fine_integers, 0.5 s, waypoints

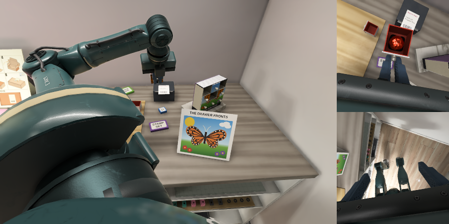R 403 -106 351, 0 0 -100, 0 -100 0, 110. L 324 525 230, 16 40 -90, 93 -36 0, 10. Base. Head 57 40. Camera 76 71 505, 42 64 -65, 84 -55 0
40302,-10582,35109,-31411,30,-14,11000,32435,52546,22973,-23446,-16094,-5374,967,0,0,0,9882,7049

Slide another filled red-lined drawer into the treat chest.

40311,-10593,35104,-31407,29,-9,11000,37055,47653,23550,-22514,-17141,-5152,3,-19,11,0,9871,7048
